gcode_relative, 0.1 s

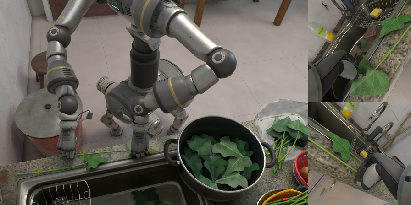R 673 257 -1, 15 16 -98, 67 71 22, 0, tips 14 31 90, 16 43 93, 6 37 56, -8 33 51, -18 33 46. L 494 423 22, -12 -2 -99, -77 -63 10, 0, tips 13 -31 105, 18 -42 105, 3 -41 106, -11 -39 103, -23 -40 92. Camera 867 809 951, -49 -42 -76, -69 72 5

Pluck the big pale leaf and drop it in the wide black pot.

T2 G91 G1 X-1.9 Y1.3 Z1.2
